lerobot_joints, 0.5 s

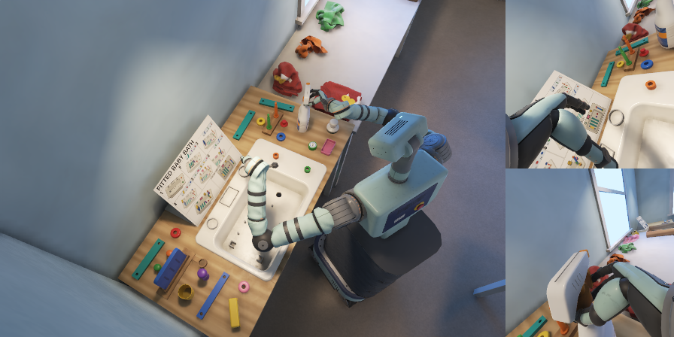R joints 64 25 -38 106 36 -101 156, 614 -2 293, 60 65 -47, 74 -68 -1, 34, tips 11 11 105, 17 70 105, 0 47 107. L joints 24 70 24 120 114 -125 70, 434 409 295, 0 0 -100, -100 0 0, 81, tips 13 10 103, 18 -89 104, 3 -90 105. Torso joints 224. Base. Camera -210 664 1597, 44 -18 -88, -51 -86 -8
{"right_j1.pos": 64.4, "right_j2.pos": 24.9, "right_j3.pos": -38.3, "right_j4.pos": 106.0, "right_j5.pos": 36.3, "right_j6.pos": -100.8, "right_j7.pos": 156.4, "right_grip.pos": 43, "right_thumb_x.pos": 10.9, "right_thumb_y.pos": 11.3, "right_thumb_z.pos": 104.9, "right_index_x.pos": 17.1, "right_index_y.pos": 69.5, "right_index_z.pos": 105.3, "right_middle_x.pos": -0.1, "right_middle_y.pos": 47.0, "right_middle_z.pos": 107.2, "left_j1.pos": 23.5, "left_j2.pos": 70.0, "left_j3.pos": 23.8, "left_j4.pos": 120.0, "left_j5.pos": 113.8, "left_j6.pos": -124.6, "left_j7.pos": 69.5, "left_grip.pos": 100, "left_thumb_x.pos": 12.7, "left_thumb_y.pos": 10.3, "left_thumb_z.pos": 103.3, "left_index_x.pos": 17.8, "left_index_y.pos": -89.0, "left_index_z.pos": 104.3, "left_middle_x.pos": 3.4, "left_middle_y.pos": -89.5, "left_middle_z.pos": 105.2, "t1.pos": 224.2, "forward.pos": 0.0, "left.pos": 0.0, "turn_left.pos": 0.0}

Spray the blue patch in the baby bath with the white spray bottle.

{"right_j1.pos": 64.4, "right_j2.pos": 24.7, "right_j3.pos": -38.1, "right_j4.pos": 106.3, "right_j5.pos": 36.5, "right_j6.pos": -101.4, "right_j7.pos": 156.5, "right_grip.pos": 24, "right_thumb_x.pos": 15.5, "right_thumb_y.pos": 35.6, "right_thumb_z.pos": 99.9, "right_index_x.pos": 17.6, "right_index_y.pos": 60.1, "right_index_z.pos": 104.4, "right_middle_x.pos": 4.4, "right_middle_y.pos": 34.7, "right_middle_z.pos": 101.2, "left_j1.pos": 23.4, "left_j2.pos": 70.0, "left_j3.pos": 23.9, "left_j4.pos": 120.1, "left_j5.pos": 113.8, "left_j6.pos": -124.6, "left_j7.pos": 69.5, "left_grip.pos": 100, "left_thumb_x.pos": 12.7, "left_thumb_y.pos": 10.3, "left_thumb_z.pos": 103.3, "left_index_x.pos": 17.8, "left_index_y.pos": -89.0, "left_index_z.pos": 104.3, "left_middle_x.pos": 3.4, "left_middle_y.pos": -89.5, "left_middle_z.pos": 105.2, "t1.pos": 224.4, "forward.pos": 0.0, "left.pos": 0.0, "turn_left.pos": 0.0}
